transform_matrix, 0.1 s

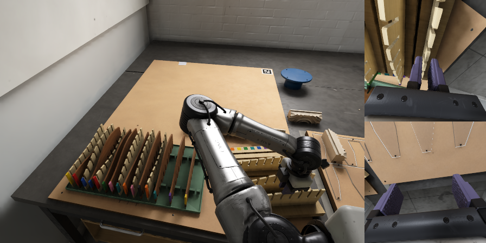R 379 -360 220, 0 0 -100, 0 -100 0, 94. L 330 94 131, 0 0 -100, -97 -26 0, 15. Camera -130 357 756, 75 16 -64, 20 -98 -1
right matrix: 1.000 0.000 0.000 0.379 0.000 -1.000 0.000 -0.360 0.000 0.000 -1.000 0.220; gripper: 0.094
left matrix: 0.258 -0.966 0.000 0.330 -0.966 -0.258 -0.002 0.094 0.002 0.000 -1.000 0.131; gripper: 0.015

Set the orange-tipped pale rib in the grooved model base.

left matrix: 0.333 -0.943 0.000 0.340 -0.943 -0.333 -0.002 0.123 0.002 0.000 -1.000 0.138
